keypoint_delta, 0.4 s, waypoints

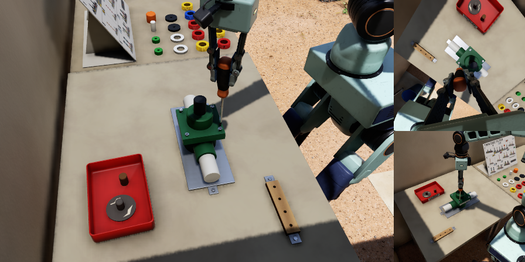R 61 446 576, 0 100 1, -93 0 38, 28. Base. Camera 717, 0 74 67, 100 -1 0

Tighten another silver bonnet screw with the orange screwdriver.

R502500500472499527527500471
